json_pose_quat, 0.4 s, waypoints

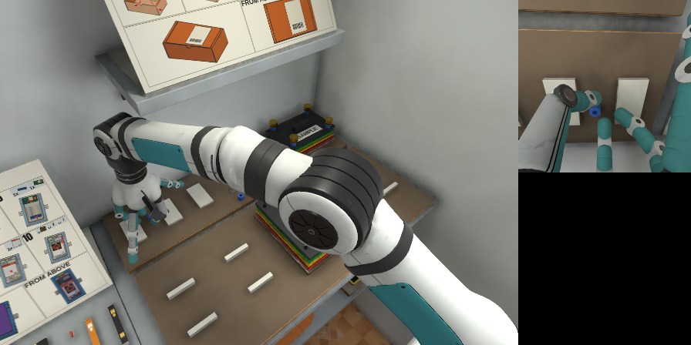R 714 258 50, 6 5 -100, 79 60 8, 25, tips 0 -20 146, 113 -37 129, 12 17 146, -12 17 146, -113 -36 129. Base. Camera 186 309 648, 57 -42 -70, -60 -80 -1
{"arm": {"position": [0.714, 0.258, 0.050], "rotation": [0.015, 0.444, 0.895, 0.038], "gripper": 0.025, "thumb": [0.000, -0.020, 0.146], "index": [0.113, -0.037, 0.129], "middle": [0.012, 0.017, 0.146], "ring": [-0.012, 0.017, 0.146], "little": [-0.113, -0.036, 0.129]}, "base": [0.000, 0.000, 0.000]}

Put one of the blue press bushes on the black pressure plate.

{"arm": {"position": [0.723, 0.248, 0.053], "rotation": [0.025, 0.479, 0.877, 0.026], "index": [0.113, -0.037, 0.128]}}
